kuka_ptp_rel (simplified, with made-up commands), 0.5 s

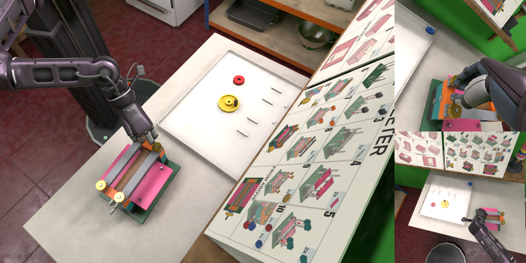R joints 73 93 -88 118 46 -64 80, 403 -446 159, 1 1 -100, 75 -66 0, 12, tips 13 27 104, 20 52 105, 6 52 105, -8 34 55, -18 32 50. Torso joints 676. Base. Camera 633 -745 802, -14 46 -88, 97 22 -4

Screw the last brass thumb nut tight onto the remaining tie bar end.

PTP_REL {A1 -1.54, A2 4.26, A3 0.32, A4 -0.98, A5 5.35, A6 12.92, A7 -17.74}
GRIP(34.2)
SET_thumb({thumb_x -0.2, thumb_y -10.9, thumb_z 0.0})
SET_index({index_x 0.4, index_y 10.9, index_z -0.1})
SET_middle({middle_x 0.2, middle_y 10.4, middle_z -0.2})
